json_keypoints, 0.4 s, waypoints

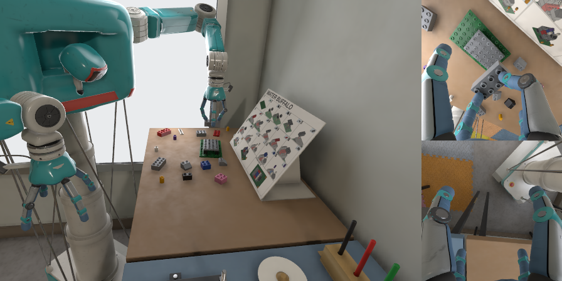R 272 -200 111, 0 1 -100, 0 100 1, 126, tips 0 -73 123, 72 0 123, 0 72 123, -72 0 123. L 336 379 165, 0 0 -100, 87 49 0, 36, tips 0 23 125, 75 0 122, 0 -27 126, -76 0 122. Base. Camera 738 -415 478, -41 81 -42, 88 48 6
{"right": {"points": [272.1, -201.7, 230.7, 272.4, -273.5, 110.0, 272.3, -127.4, 111.5], "thumb": [0.0, -72.6, 123.2], "index": [72.4, 0.0, 123.3], "middle": [0.0, 72.4, 123.3], "ring": [-72.4, 0.0, 123.3]}, "left": {"points": [336.5, 379.6, 285.5, 361.1, 392.9, 165.4, 311.7, 365.6, 165.5], "thumb": [0.0, 22.6, 124.6], "index": [75.5, 0.0, 121.6], "middle": [0.0, -27.3, 125.7], "ring": [-76.1, 0.0, 121.8]}, "base": [0.0, 0.0, 0.000]}

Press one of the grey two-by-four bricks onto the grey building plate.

{"right": {"points": [272.3, -200.5, 230.6, 272.3, -273.6, 110.6, 272.2, -127.5, 110.5]}, "left": {"points": [335.0, 376.9, 211.5, 353.6, 386.8, 91.5, 316.5, 366.3, 91.5], "thumb": [0.0, -13.9, 99.0], "index": [75.6, 0.0, 121.1], "middle": [0.0, 22.0, 86.6], "ring": [-75.7, 0.0, 122.0]}, "base": [1.0, 0.0, 0.000]}
